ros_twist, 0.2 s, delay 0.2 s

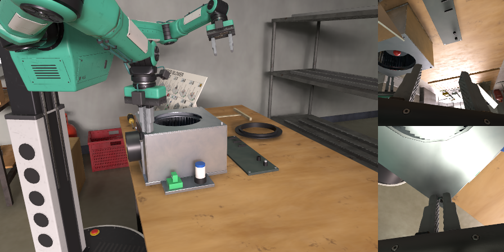R 373 -180 179, 0 -1 -100, 97 -24 0, 7. L 562 269 366, 16 -57 -80, 98 0 20, 56. Base. Camera 637 -953 439, -17 94 -30, 98 17 -3

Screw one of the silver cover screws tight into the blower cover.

right_twist: {linear: {x: -0.004, y: -0.001, z: 0.000}, angular: {x: -0.03, y: -0.05, z: -2.07}}
right_gripper: {position: 0.000}
left_twist: {linear: {x: 0.000, y: 0.000, z: 0.000}, angular: {x: 0.00, y: 0.00, z: 0.00}}
left_gripper: {position: 0.056}
cmd_vel: {linear: {x: 0.000, y: 0.000}, angular: {z: 0.00}}
